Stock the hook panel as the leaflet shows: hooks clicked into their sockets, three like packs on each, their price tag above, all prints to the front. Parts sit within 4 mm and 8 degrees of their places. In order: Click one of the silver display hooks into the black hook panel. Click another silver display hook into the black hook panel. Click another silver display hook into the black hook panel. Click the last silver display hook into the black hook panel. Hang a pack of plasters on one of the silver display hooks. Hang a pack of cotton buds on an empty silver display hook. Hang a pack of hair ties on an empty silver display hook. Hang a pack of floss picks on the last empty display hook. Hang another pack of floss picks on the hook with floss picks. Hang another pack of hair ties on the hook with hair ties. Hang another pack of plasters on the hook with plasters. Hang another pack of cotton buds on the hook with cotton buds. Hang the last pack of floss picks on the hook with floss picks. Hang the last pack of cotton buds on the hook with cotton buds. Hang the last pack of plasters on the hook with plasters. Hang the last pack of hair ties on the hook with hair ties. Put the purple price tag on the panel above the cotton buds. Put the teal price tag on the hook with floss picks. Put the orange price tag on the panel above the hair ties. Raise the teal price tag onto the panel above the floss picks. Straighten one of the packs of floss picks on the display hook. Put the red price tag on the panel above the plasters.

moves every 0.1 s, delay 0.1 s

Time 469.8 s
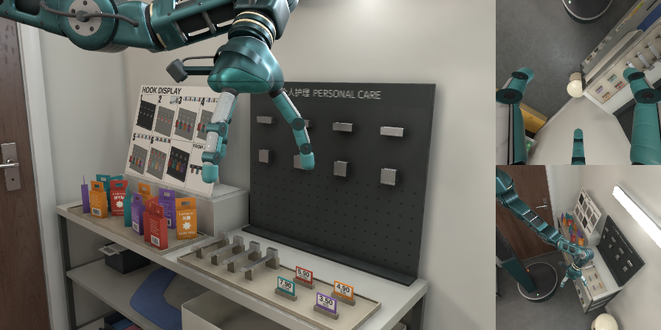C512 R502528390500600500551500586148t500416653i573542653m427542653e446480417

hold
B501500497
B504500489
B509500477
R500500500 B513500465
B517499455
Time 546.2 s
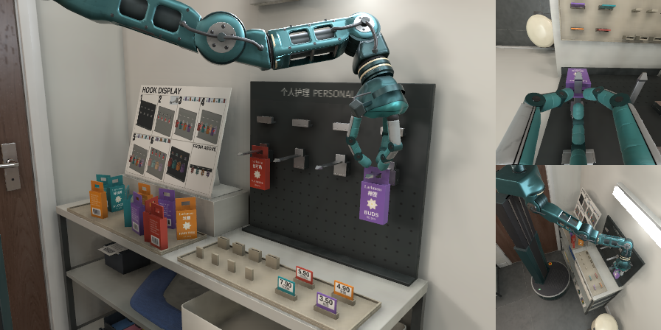C512 R565540448506599513465490593019t500482652i515509652m484509652e490484451

R497495495499477502500
R496495494499469501500
R495499494498463499500
R496502495497461497500
R496505497495463496500
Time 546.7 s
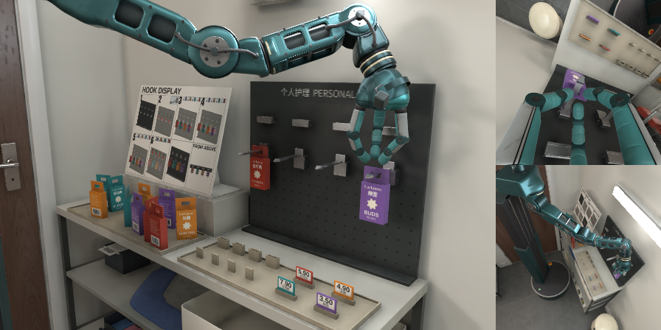C512 R563537446498599511427491568019t500482652i515509652m484509652e486492448

R497507500495467495500
R498508502496475496500
R499507502497484497500
R501507502499492498500
R502507503
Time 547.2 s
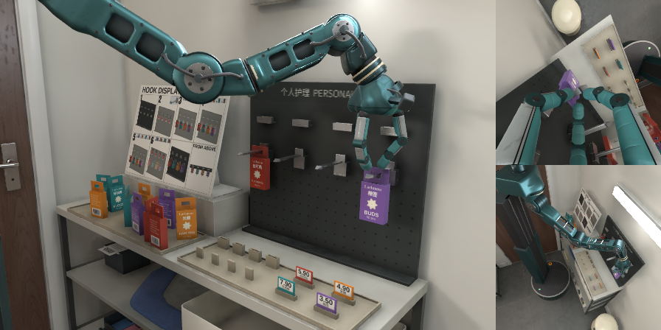C512 R561541445501600503403501523019t500482652i515509652m484509652e480502446

R503505504500500500500
R504502505
R507500507
R509500510
R510501511
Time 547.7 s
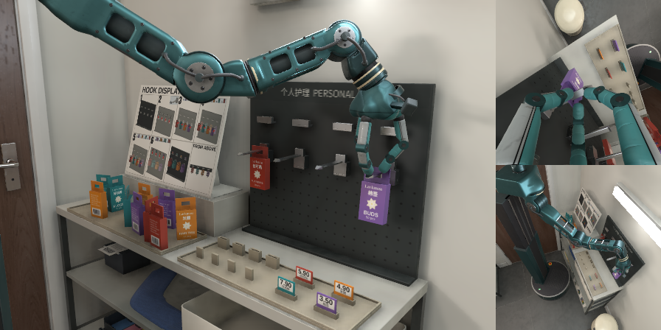C512 R563542448502600503402501520020t500482652i517510653m484509652e481501447

R510500510
R507500509
R505499507
R502500504
hold
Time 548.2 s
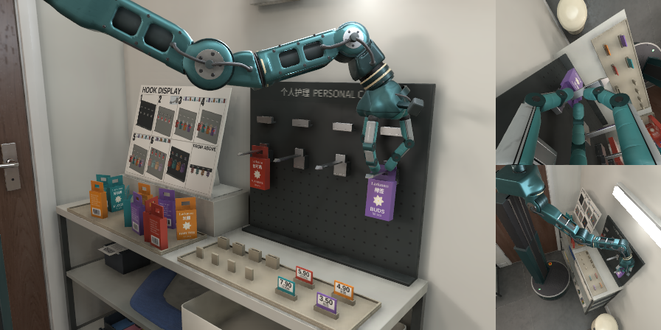C512 R568543453502600503402501520019t500482652i516509652m485509652e484495449

R501500500
hold
hold
hold
hold
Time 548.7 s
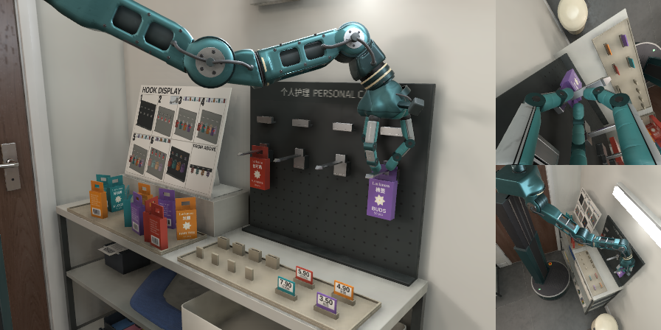C512 R568543453502600503402501520019t500482652i516509652m485509652e485495450

hold
hold
hold
R497496498499500500500
R493493495497500500500
